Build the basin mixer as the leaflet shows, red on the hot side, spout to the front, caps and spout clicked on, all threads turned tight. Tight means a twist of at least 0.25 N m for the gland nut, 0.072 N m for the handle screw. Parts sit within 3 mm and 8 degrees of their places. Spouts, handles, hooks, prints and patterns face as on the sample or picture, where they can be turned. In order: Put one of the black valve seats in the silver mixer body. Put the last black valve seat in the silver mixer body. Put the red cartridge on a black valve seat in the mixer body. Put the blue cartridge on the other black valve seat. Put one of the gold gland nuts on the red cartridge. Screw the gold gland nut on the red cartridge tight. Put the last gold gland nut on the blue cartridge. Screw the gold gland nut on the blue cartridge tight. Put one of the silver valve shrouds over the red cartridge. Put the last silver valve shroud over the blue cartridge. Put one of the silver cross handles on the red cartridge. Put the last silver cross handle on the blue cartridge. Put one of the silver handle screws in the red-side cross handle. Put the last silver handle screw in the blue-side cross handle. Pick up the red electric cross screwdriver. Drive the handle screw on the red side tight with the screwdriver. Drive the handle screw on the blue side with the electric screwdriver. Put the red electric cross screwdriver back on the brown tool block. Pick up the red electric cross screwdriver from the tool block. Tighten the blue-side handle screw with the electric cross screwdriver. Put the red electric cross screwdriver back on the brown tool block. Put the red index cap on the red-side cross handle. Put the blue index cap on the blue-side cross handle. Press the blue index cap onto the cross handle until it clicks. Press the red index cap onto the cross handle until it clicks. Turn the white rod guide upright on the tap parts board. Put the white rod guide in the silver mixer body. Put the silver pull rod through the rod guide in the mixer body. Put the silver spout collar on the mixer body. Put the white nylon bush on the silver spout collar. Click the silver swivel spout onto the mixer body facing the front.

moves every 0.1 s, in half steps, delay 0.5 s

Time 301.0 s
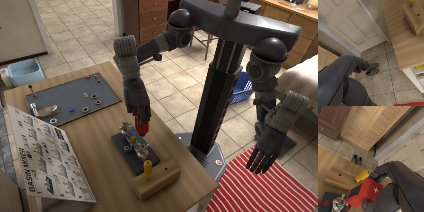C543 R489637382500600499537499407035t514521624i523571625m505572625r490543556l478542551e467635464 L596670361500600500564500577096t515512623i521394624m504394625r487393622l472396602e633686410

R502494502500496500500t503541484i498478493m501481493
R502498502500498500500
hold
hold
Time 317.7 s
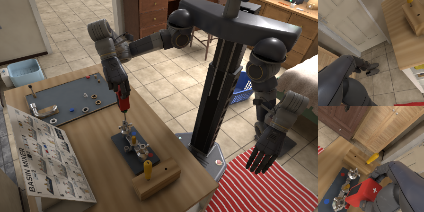C543 R468637412500600499551499414035t517520624i524571625m506571626r490543556l478542551e459638489 L596670362500600500564500577096t515512623i521394624m504394625r487393622l472396602e633686410

hold
R503492503500498502500
R503492503502492502500
R503492503502486500500e497482495
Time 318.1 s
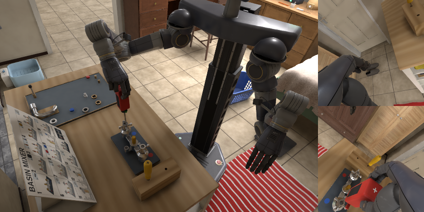C543 R468637412501600499557499418035t516520624i523571625m505571626r490543556l478542551e458636489 L596670361500600500564500577096t515512623i521394624m504394625r487393622l472396602e633686410

R502492502500490500500e496484501
hold
R503492503
hold
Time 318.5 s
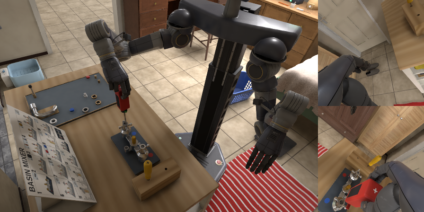C543 R468637412500600500559500419036t514520624i523570625m505571626r490543556l478542551e458635489 L596670362500600500564500577096t515512623i521394624m504394625r487393622l472396602e633686410

R503492503500498500500
R503492503500492502500
R502492502500486502500e498482498
hold
R503492503500496500500
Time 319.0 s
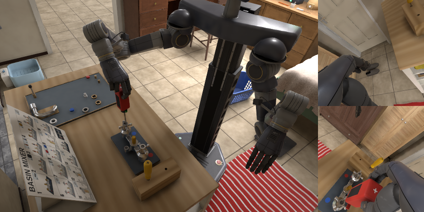C543 R468637412500600500562499422036t514520624i523570625m505571626r490543556l478542551e458634489 L596670362500600500564500577096t515512623i521394624m504394625r487393622l472396602e633686410

hold
hold
R502480502
R506464499e495464497
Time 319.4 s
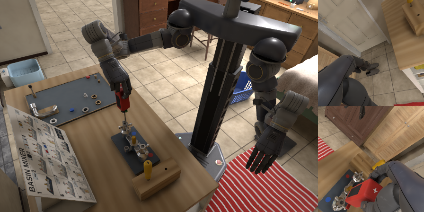C543 R468637412500600500567500426036t515520625i523570625m505571626r490543556l478542551e457632489 L596670362500600500564500577096t515512623i521394624m504394625r487393622l472396602e633686410

R518448488500502502500t505542483m501480491e494444493
R531454475502504502500e500450480
R549478452500506500500
R561496435500508500500
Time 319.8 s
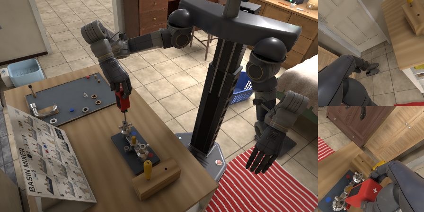C543 R468637412501600500568499427036t515520625i523570625m505571626r490543556l478542551e457632489 L596670362500600500564500577096t515512623i521394624m504394625r487393622l472396602e633686410

R570506427500508500500
R574508426500510500500e520490442
R574510426500510500500e524490441
R574508428498510500500e531502436
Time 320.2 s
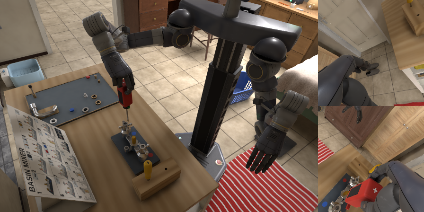C543 R474628406500600500566500425035t515520624i524570625m507571626r490543556l478542551e457623485 L596670362500600500564500577096t515512623i521394624m504394625r487393622l472396602e633686410

R574510426498510500500e536502432
R572512426500510500500e539494436
R570514429500510500500e540492442
R565518434498510500500e541496446
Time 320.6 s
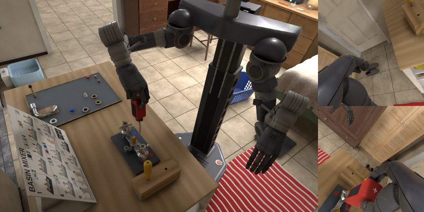C543 R489630389500600501560500420035t515520624i524570625m507571625r490543556l478542551e462621472 L596670361500600500564500577096t515512623i521394624m504394625r487393622l472396602e633686410

R553526445498508500500e535502457
R542532460e528506469
R524532478498502500500
R509528494498502500500
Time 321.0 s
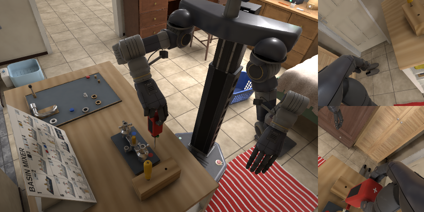C543 R505634373501600501554500416035t515520624i524570625m507571625r490543556l478542551e470620457 L596670361500600500564500577096t515512623i521394624m504394625r487393622l472396602e633686410

R500516502
hold
hold
hold
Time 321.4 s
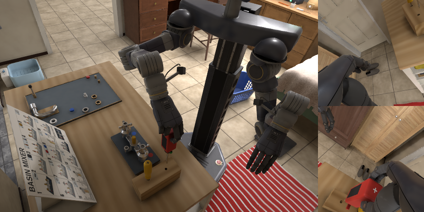C543 R514641363500600500551500414035t515520624i524570625m507571625r490543556l478542551e476621450 L596670361500600500564500577096t515512623i521394624m504394625r487393622l472396602e633686410

hold
hold
hold
R499496504
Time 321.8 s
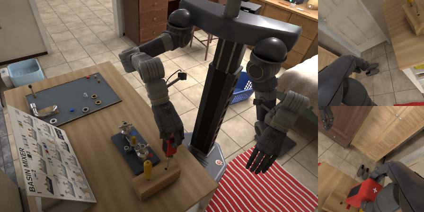C543 R514643362500600500551500414035t515520624i524570625m507571625r490543556l478542551e476623450 L596670361500600500564500577096t515512623i521394624m504394625r487393622l472396602e633686410

Rt506542483m498480491
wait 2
R499502504
R497506505500498502500
R497508503
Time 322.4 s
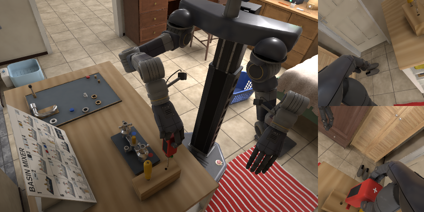C543 R514643362500600500551500414035t515520624i524570625m507571625r490543556l478542551e476623451 L596670361500600500564500577096t515512623i521394624m504394625r487393622l472396602e633686410

R498508502500498502500
R498508502
R500508502
R501510504
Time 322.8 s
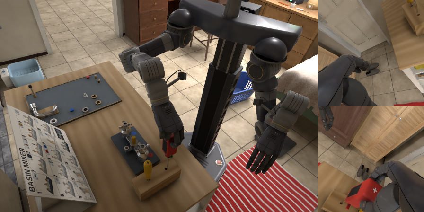C543 R514644362500600500551500414035t517520625i524571625m505570625r490543556l478542551e476624451 L596670361500600500564500577096t515512623i521394624m504394625r487393622l472396602e633686410

R501510504t503542483m500481493
hold
R499500504
hold
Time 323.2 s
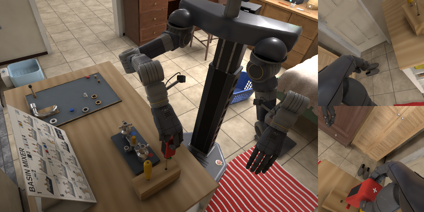C543 R513646362499600501552501415035t517520625i524571625m505570625r490543556l478542551e476625451 L596670361500600500564500577096t515512623i521394624m504394625r487393622l472396602e633686410

hold
R501514504
R501534504498498500500
R499548504500496502500
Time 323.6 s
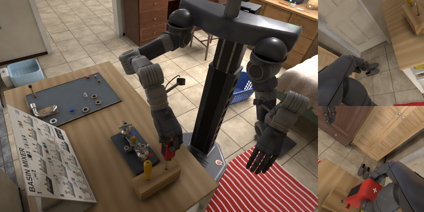C543 R513649362499600500552501414035t516520625i524571625m505571625r490543556l478542551e476626451 L596670361500600500564500577096t515512623i521394624m504394625r487393622l472396602e633686410

R499550504500494502500
R501540504t502542483m500481492e499520506
R499528504t501533490i499484496m500485495e497512507
R499512504t500512498i500495499m500495499e500508502
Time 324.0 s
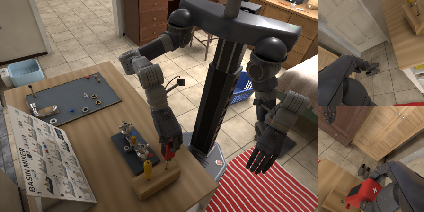C543 R514651362499600500552501415035t516520625i524571625m505571625r490543556l478542551e475629452 L596670361500600500564500577096t515512623i521394624m504394625r487393622l472396602e633686410

Rt501499500i500501500m499500500
R501500504t501498500i499502500m499502500
Rt501497500i499503500m500503500
Rt501497500i500504500m500504500
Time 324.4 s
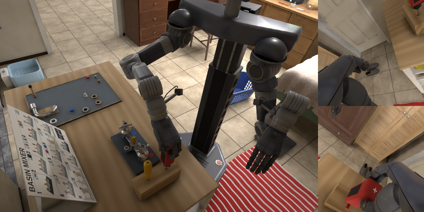C543 R514661362498600500555501416035t516520625i524571625m506571625r490543556l478542551e475633453 L596670361500600500564500577096t515512623i521394624m504394625r487393622l472396602e633686410

Rt500491499i500510500m500510499r500498504l500498504
Rt499494500i500507500m501507500r500499503l500499503
Rt499497500m501504500r500498507l501498506
Rt499501500r500500504l500500503
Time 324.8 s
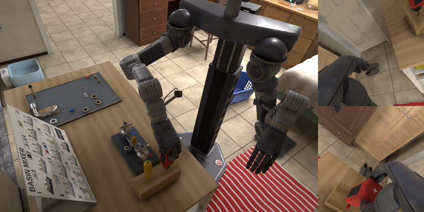C543 R513663362498600500555501416041t516517625i524573625m505573626r490543556l478542551e475634453 L596670361500600500564500577096t515512623i521394624m504394625r487393622l472396602e633686410

Rr500500504l500500503
Rr500500502l500500502
Rt500501500r500500502
hold
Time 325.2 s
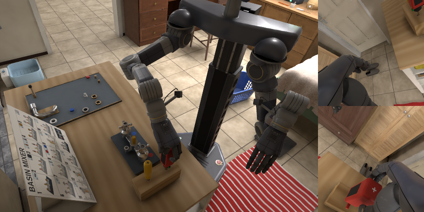C543 R513663363498600500555502416056t516510624i523581625m506582626r490542559l478540554e475634453 L596670361500600500564500577096t515512623i521394624m504394625r487393622l472396602e633686410

Rr500499501l501500501
R501496504r500499501
R501480504
R499462504r500500501l500499501
R497444505
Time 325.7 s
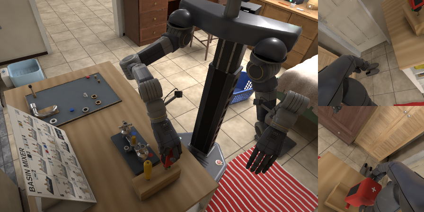C543 R513663363498600500555502416055t515512624i523581625m506581626r490541565l478540558e475634453 L596670361500600500564500577096t515512623i521394624m504394625r487393622l472396602e633686410

R492434512t500496500i500504500m500504500e494462499
R473440535500502498500t500489500i500511500m500511500e476470522
R448456559500504498500t500490500e461490546
R433478575500504500500e455510563
R430494579500504500500e456516569
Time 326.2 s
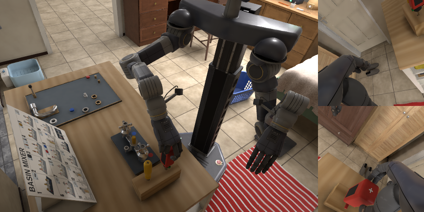C543 R513659363498600500555502416054t515512624i523581625m506581626r490540566l479539559e475632452 L596670361500600500564500577096t515512623i521394624m504394625r487393622l472396602e633686410

R430498579500506500500e461518572
R430498579502506500500e467520573
R430500579502504498500e473518572
R429500577500504498500e477516573
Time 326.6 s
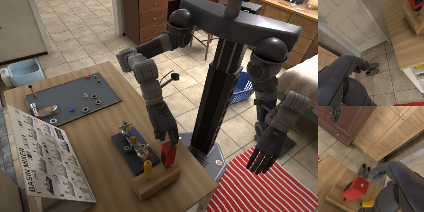C543 R506646371498600500553501415074t515503624i523591626m506591626r490540566l479539560e468628461 L596670361500600500564500577096t515512623i521394624m504394625r487393622l472396602e633686410

R429506577500506500500
R431516577
R438536569502504500500
R448558559502506500500
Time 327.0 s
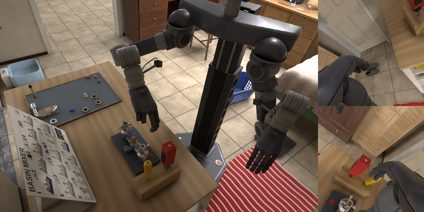C543 R490646388499600500549501413076t515501624i523592625m506592626r490540566l479539560e460632478 L596670362500600500564500577096t515512623i521394624m504394625r487393622l472396602e633686410

R465578543e512550555
R478590528500504500500e518552543
R490588512500504500500e521550530
R497580505500504500500
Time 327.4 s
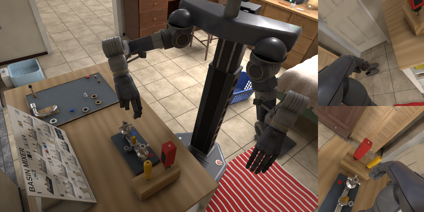C543 R477648403499600499547500412076t515501624i523592625m506592626r490540566l479539560e458636490 L596670362500600500564500577096t515512623i521394624m504394625r487393622l472396602e633686410

R500562502
R502546502
R502524502
R500506502
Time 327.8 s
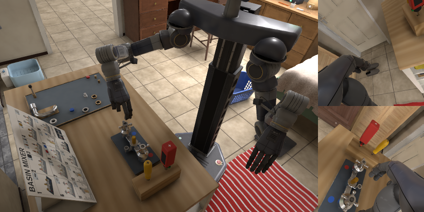C543 R468664412500600500544500410076t515501624i523592625m506592626r490540566l479539560e461648502 L596670362500600500564500577096t515512623i521394624m504394625r487393622l472396602e633686410

hold
hold
hold
hold
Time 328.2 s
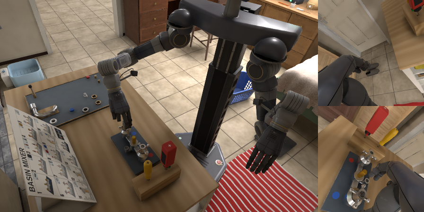C543 R468679413500600500542500409076t515501624i523592625m506592626r490540566l479539560e465656506 L596670362500600500564500577096t515512623i521394624m504394625r487393622l472396602e633686410

R502498500
hold
R502500500
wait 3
R502516502500498500500
